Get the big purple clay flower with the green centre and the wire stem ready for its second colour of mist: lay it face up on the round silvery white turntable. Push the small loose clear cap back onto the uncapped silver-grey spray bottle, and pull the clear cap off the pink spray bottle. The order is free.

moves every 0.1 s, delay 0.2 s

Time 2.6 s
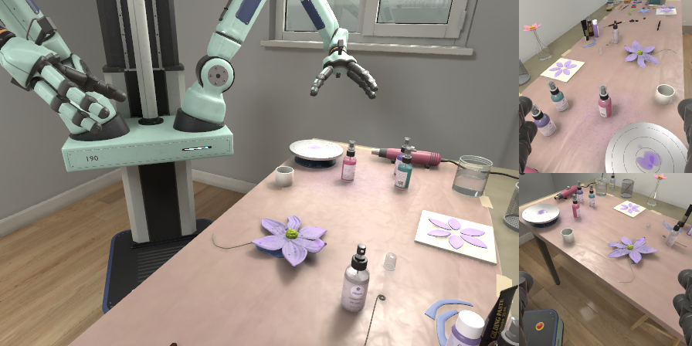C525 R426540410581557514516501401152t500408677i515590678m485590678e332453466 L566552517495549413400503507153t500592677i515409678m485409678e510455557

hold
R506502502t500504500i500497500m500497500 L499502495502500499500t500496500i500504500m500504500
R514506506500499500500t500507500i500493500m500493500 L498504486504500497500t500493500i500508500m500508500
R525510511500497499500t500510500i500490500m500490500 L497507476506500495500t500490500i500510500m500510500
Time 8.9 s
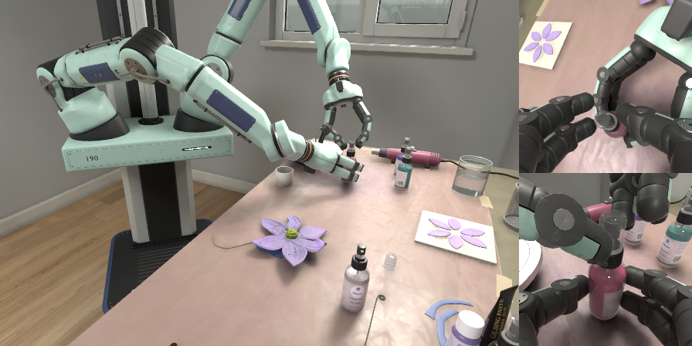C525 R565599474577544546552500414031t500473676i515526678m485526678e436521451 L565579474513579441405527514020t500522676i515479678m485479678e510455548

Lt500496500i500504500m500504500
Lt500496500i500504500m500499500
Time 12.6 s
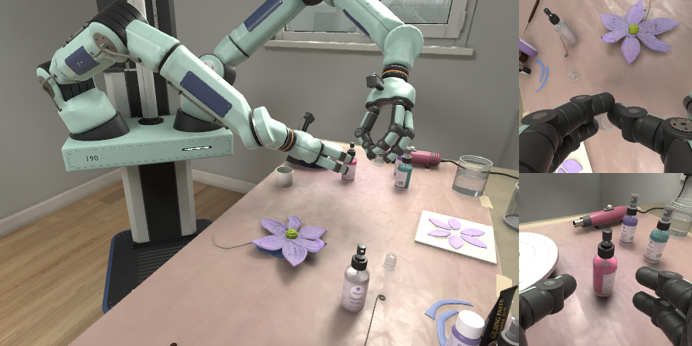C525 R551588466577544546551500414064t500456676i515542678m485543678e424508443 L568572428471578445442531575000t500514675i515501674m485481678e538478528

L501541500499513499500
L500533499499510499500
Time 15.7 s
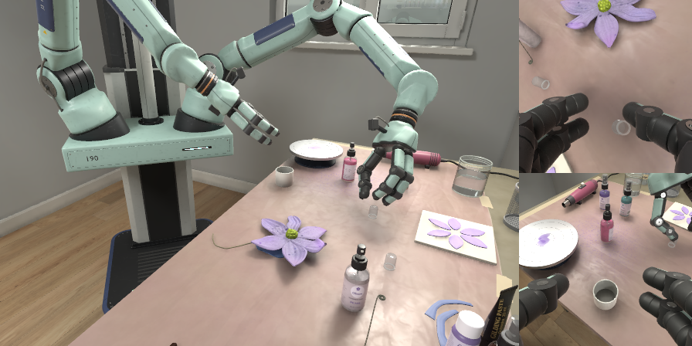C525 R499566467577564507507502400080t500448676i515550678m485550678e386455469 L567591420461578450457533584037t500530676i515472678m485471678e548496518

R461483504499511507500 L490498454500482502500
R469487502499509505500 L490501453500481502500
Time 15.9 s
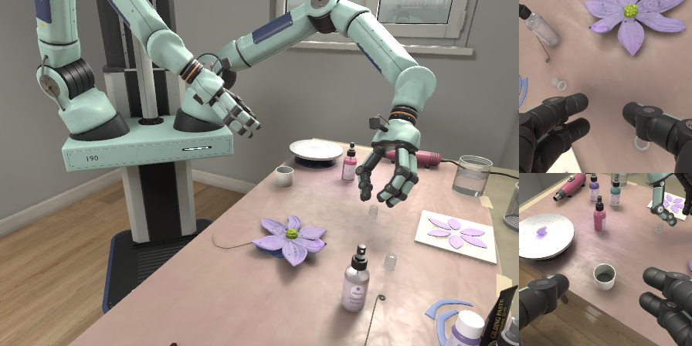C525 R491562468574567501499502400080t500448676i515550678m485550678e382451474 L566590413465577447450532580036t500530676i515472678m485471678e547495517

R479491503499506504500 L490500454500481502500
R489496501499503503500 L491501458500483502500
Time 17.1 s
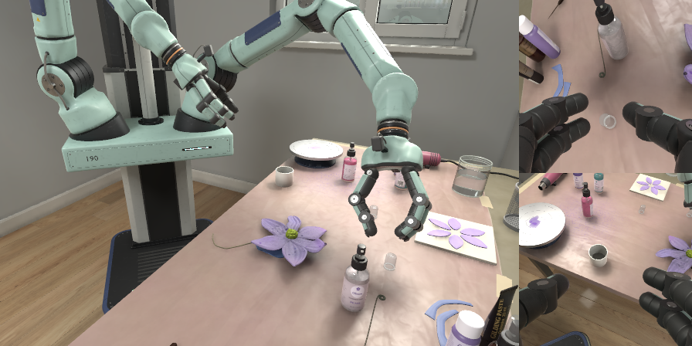C525 R479557469569572491488500401080t500448676i515550678m485550678e369445488 L560590382485577437420528553036t500530676i515472678m485471678e538494496

L505523492
L504521493
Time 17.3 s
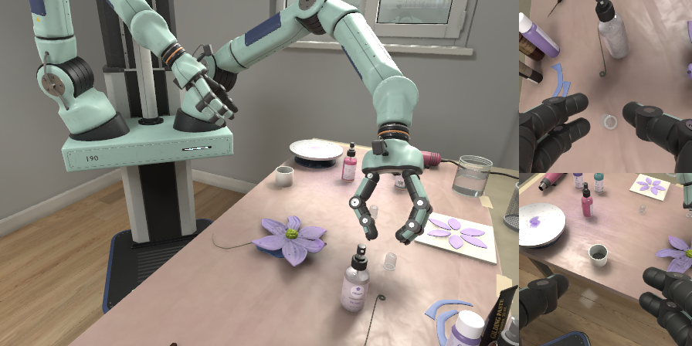C525 R479557469569572491488500401080t500448676i515550678m485550678e369445488 L561593381485577437420528553036t500530676i515472678m485471678e538495495

L502518496
L500516499
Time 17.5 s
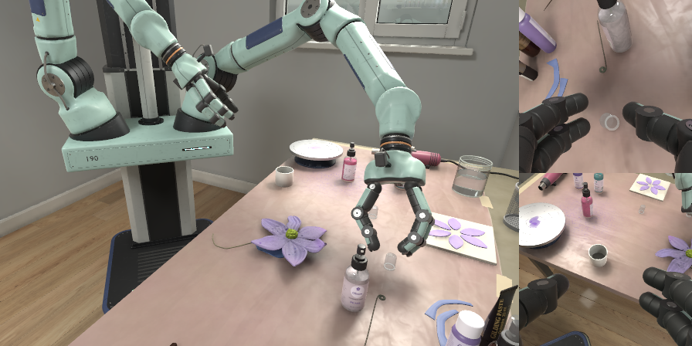C525 R479557469569572491488500401080t500448676i515550678m485550678e369445488 L562599379485577438420528553036t500530676i515472678m485471678e540501492

L500510500
hold
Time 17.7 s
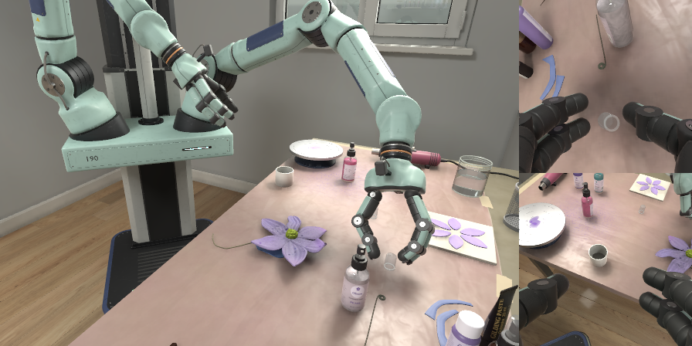C525 R479557469569572491488500401080t500448676i515550678m485550678e369445488 L562603378485577438420528553036t500530676i515472678m485471678e540504491

hold
Lt500500501
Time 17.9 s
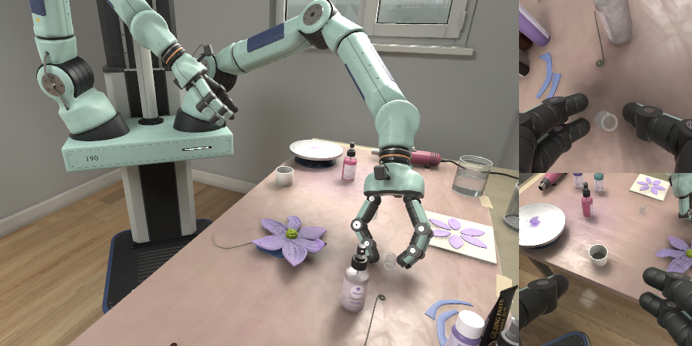C525 R479557469569572491488500401080t500448676i515550678m485550678e369445488 L562603378485577437420528553036t500530676i515472678m485471678e541504491

Li500501501m500502500
Lt500496500i500504500m500505500
Lt500495500m500505500
Lt500495500i500505500m500505500
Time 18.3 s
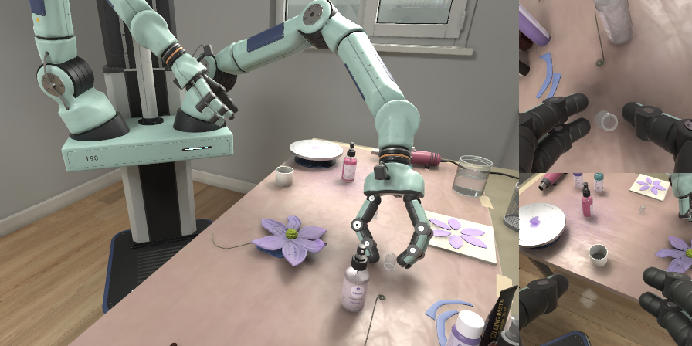C525 R479557469569572491488500401080t500448676i515550678m485550678e369445488 L562603378485577437420528553035t500530677i515472678m485472678e541504491

R500500500 Lt500496500i500505500m500505500
L500500500t500495500m500505500
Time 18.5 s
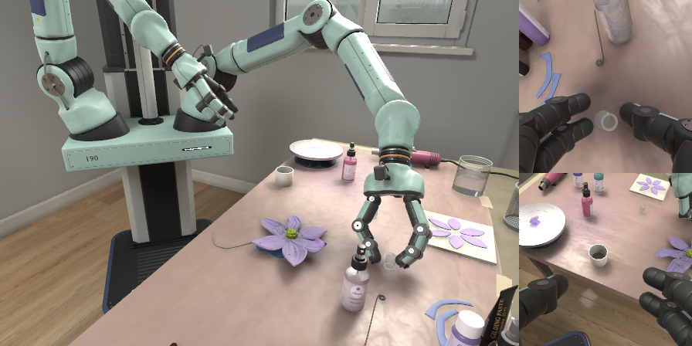C525 R479557469569572491488500401080t500448676i515550678m485550678e369445488 L562603378485577437420528553028t500526676i515475678m485476678e541504491

Lt500495500i500505500m500505500
Lt500496500i500505500m500505500
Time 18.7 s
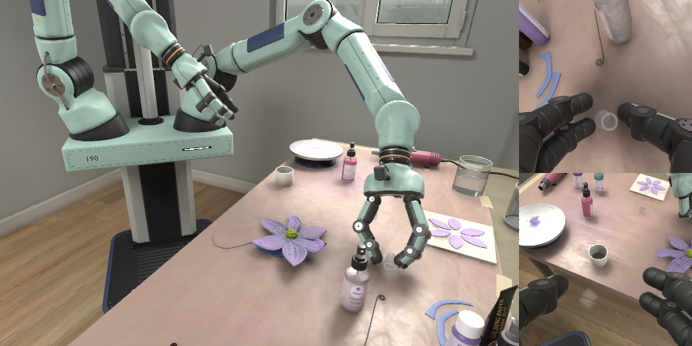C525 R479557469569572491488500401080t500448676i515550678m485550678e369445488 L562604378485577437420528553022t500523676i515479678m485479678e541504491

Lt500496500i500505500m500505500
Lt500495500i500505500m500502500
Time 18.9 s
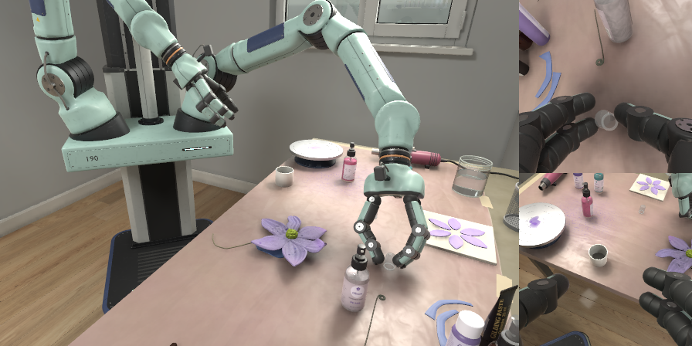C525 R479557469569572491488500401080t500448676i515550678m485550678e369445488 L562604378485577437420528553017t500520676i515481678m485481678e541504491

Lt500501500i500505500m500500499
Lt500501500i500505500m500500499
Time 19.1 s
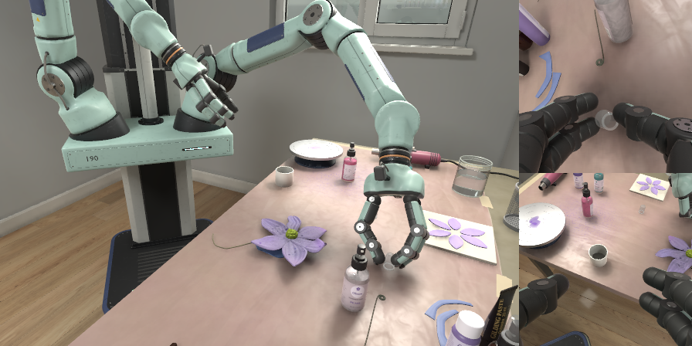C525 R479557469569572491488500401080t500448676i515550678m485550678e369445488 L562603378485577437420528553013t500519677i515484678m485483679e541504491

Li500505500
Li500505500
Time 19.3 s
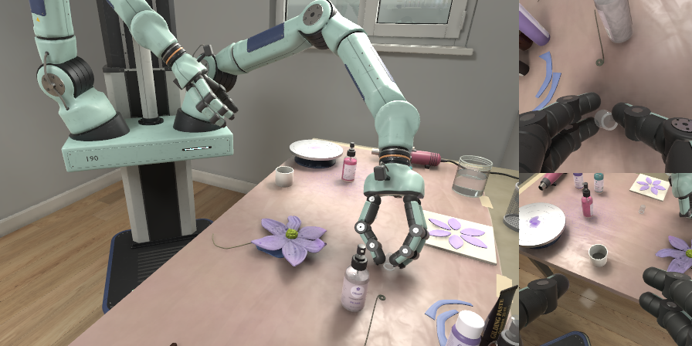C525 R479557469569572491488500401080t500448676i515550678m485550678e369445488 L562603378485577437420528553013t500519677i515486678m485482678e541504491

Lt500499500i500502500
Lt500491496i500505497m500506498
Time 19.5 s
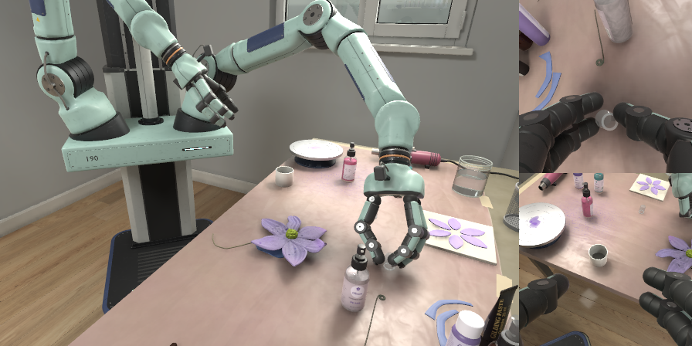C525 R479557469569572491488500401080t500448676i515550678m485550678e369445488 L562603378485577437420528553012t500520677i515490678m485482678e541504491

L500498500t500482492i500510494m500513495
L500490500t500478490i500515493m500518493
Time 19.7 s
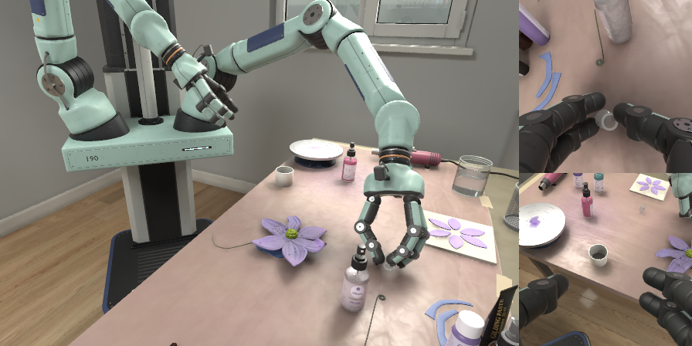C525 R479557469569572491488500401080t500448676i515550678m485550678e369445488 L562603378485577437420528553011t500520677i515491678m485482678e541504491

L498480500500499500500i500511495m500519492
L492475499500496499500t500483492m500521491
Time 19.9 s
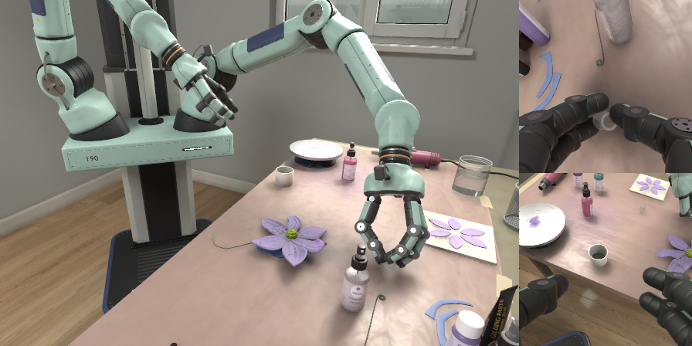C525 R479557469569572491488500401080t500448676i515550678m485550678e369445488 L562603378485577437420528553003t500515675i515497674m485482678e541504491

L485475497500492498500m500522491
L478476494500488498500i500505498
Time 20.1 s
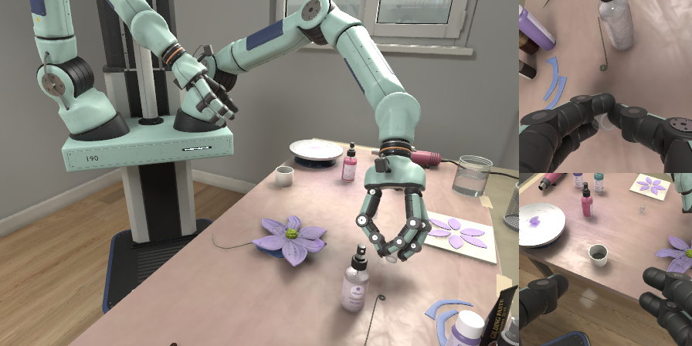C525 R479557469569572491488500401080t500448676i515550678m485550678e369445488 L562598378486577437419528552000t500514675i515501673m485481678e540501492

L473477493501486497500e466462493
L474479494501486497500e464466491
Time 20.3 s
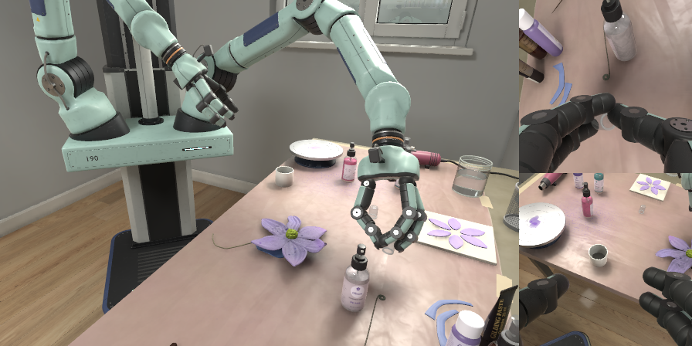C525 R479557469569572491488500401080t500448676i515550678m485550678e369445488 L557592377494577436415530544000t500514675i515501673m485481678e533491492

L478482495501488497500e464471489
L481485496501489497500e463475488
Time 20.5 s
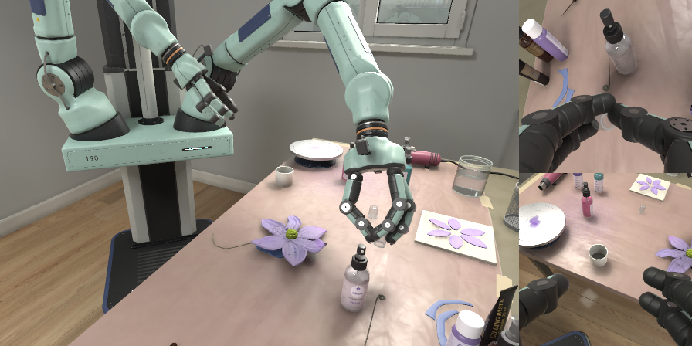C525 R479557469569572491488500401080t500448676i515550678m485550678e369445488 L551587376502577436412531535000t500514675i515502673m485481678e526484490

L482485496501490497500e460478487
L482486496501491497500
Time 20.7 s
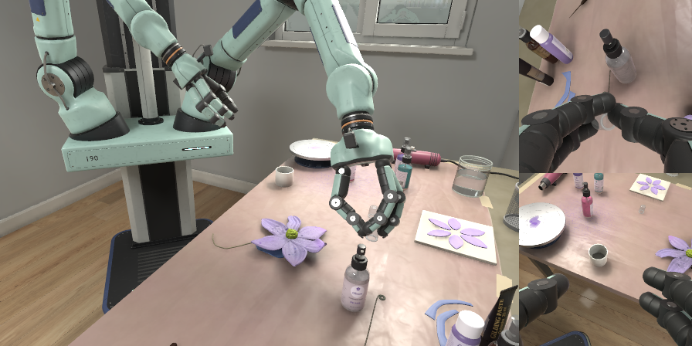C525 R479557469569572491488500401080t500448676i515550678m485550678e369445488 L548584375509577437410533528000t500514675i515502673m485481678e519479488

L483486495500491498500
L483487495500490498500
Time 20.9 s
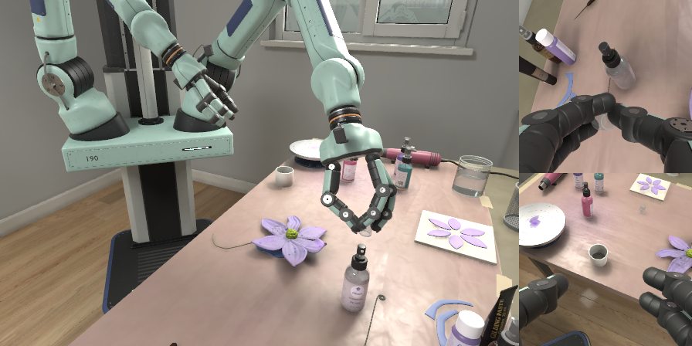C525 R479557469569572491488500401080t500448676i515550678m485550678e369445488 L545581374513577437409534524000t500514675i515502673m485481678e515477486

L484487496501490497500
L482486496501490497500e452489486
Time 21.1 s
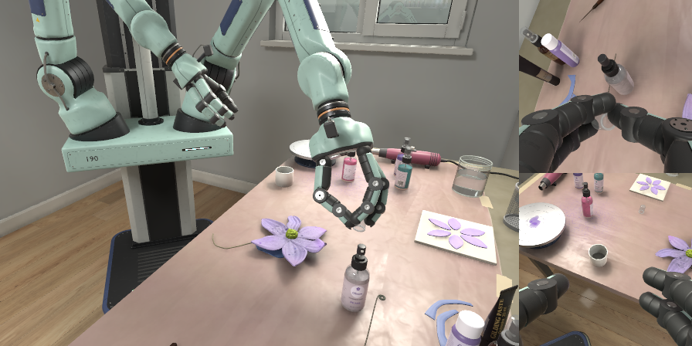C525 R479557469569572491488500401080t500448676i515550678m485550678e369445488 L541578373519577439408536516000t500514675i515502673m485481678e502471482

L482485495501490497500t500484493m500523490
L483487495501491497500
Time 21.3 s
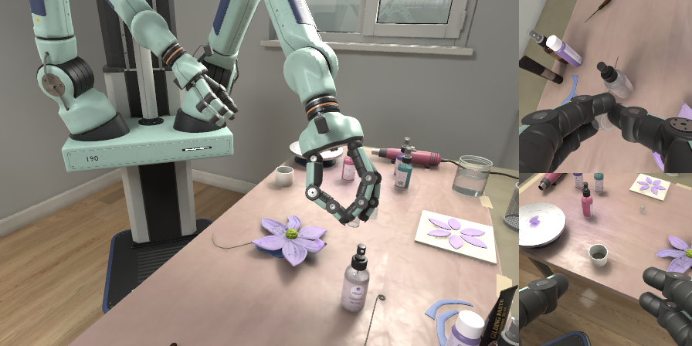C525 R479557469569572491488500401080t500448676i515550678m485550678e369445488 L537575372525576440408537509000t500514675i515502673m485481678e492469480

L484488495501492498500
L489491497500493498500
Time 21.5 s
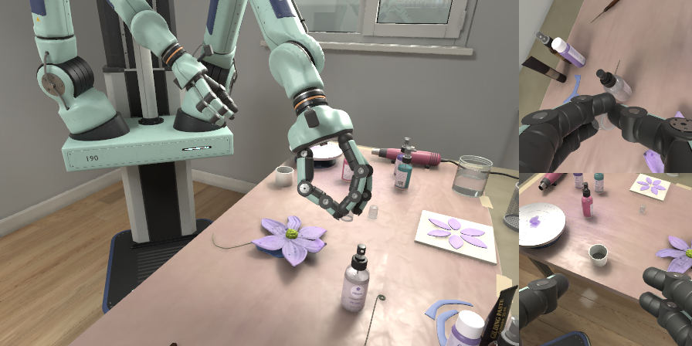C525 R479557469569572491488500401080t500448676i515550678m485550678e369445488 L534572371530576442408539503000t500514675i515502673m485482678e482468477

hold
L499500500
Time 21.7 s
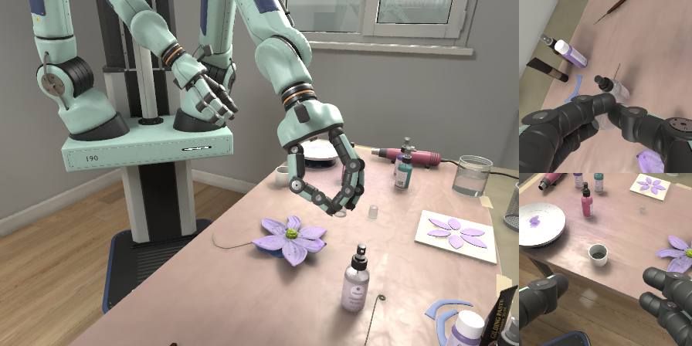C525 R479557469569572491488500401080t500448676i515550678m485550678e369445488 L531569371534576444408540499000t500514675i515502673m485482678e475467476

hold
hold
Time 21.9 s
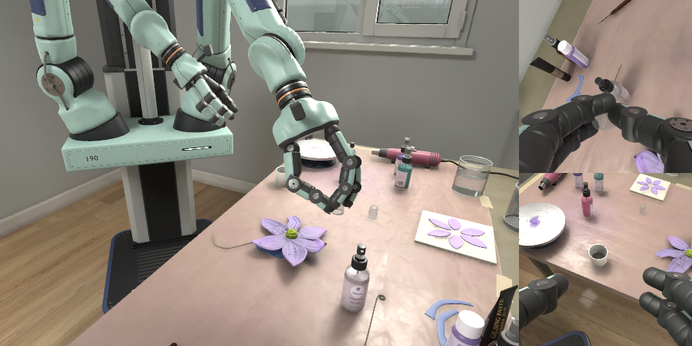C525 R479557469569572491488500401080t500448676i515550678m485550678e369445488 L531569371535576444408540498000t500514675i515502673m485482678e474467475

L503501490501500501500
L507501480
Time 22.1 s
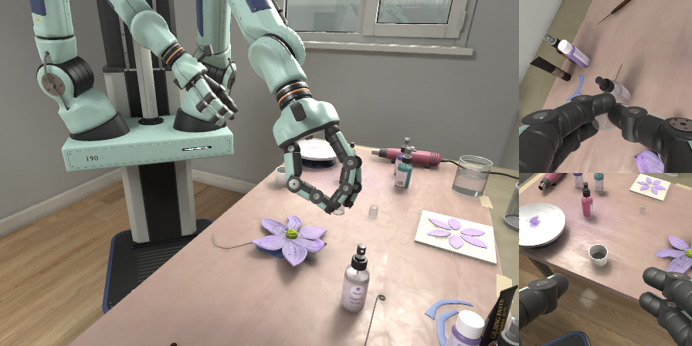C525 R479557469569572491488500401080t500448676i515550678m485550678e369445488 L531569371535576444408540498000t500514675i515502673m485482678e473468475

L510502474501500501500
L510502473501500502500
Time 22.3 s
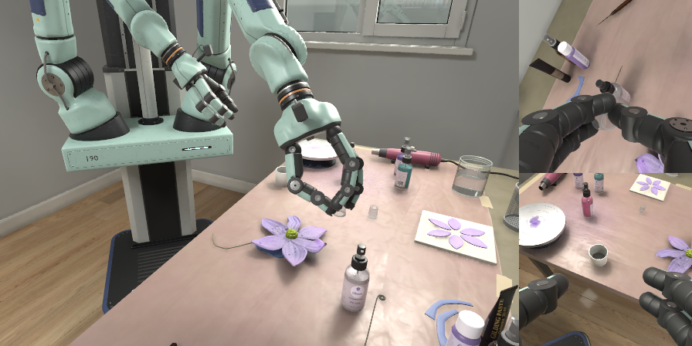C525 R479557469569572491488500401080t500448676i515550678m485550678e369445488 L532569368534576445408540498000t500514675i515502673m485482678e474468474

L510502475
L509502477500500501500
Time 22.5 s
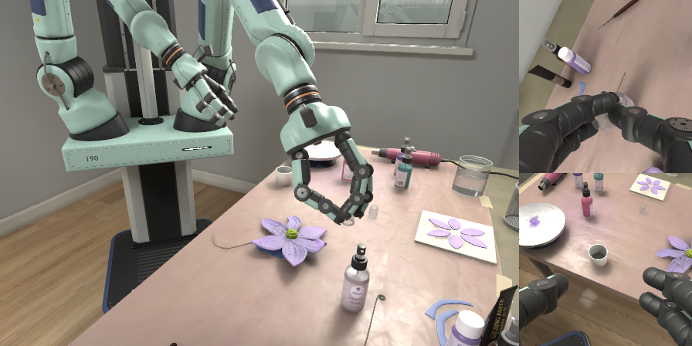C525 R479557469569572491488500401080t500448676i515550678m485550678e369445488 L535570361533577446408538498000t500514675i515502673m485482678e478474469

L505504485500501501500
L502506492
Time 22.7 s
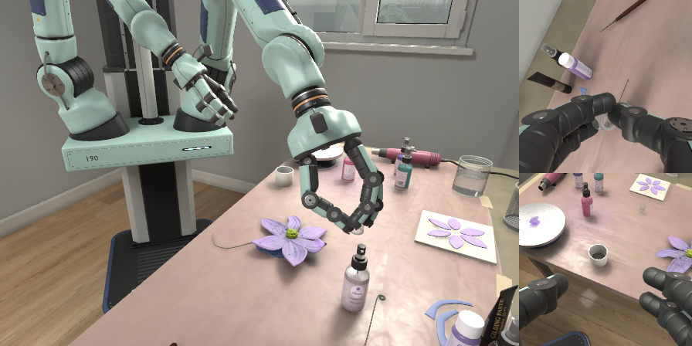C525 R479557469569572491488500401080t500448676i515550678m485550678e369445488 L536571357533578446407538498000t500514675i515502673m485482678e479476467

hold
L500502499t500484493m500524489
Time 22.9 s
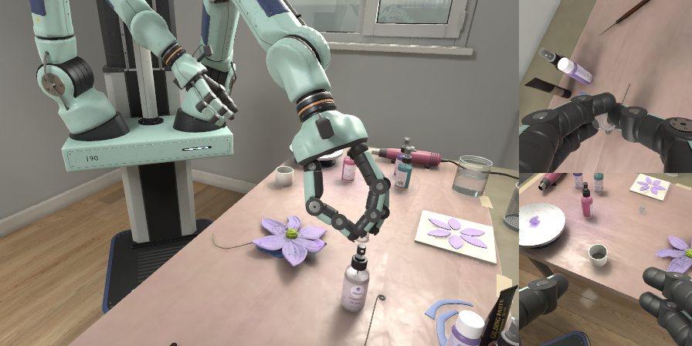C525 R479557469569572491488500401080t500448676i515550678m485550678e369445488 L537572354532578447407537499000t500514675i515502673m485482678e481480465

hold
hold
